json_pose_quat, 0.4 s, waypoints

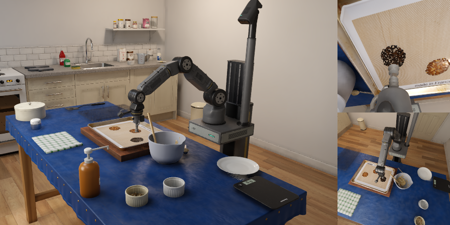R 630 -26 937, 0 0 -100, 0 -100 0, 40. Base. Camera 1516 1404 1538, -59 -76 -28, -79 61 2
{"arm": {"position": [0.630, -0.026, 0.937], "rotation": [0.000, -1.000, 0.000, 0.000], "gripper": 0.040}, "base": [0.000, 0.000, 0.000]}

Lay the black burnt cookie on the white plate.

{"arm": {"position": [0.630, -0.026, 0.891]}}
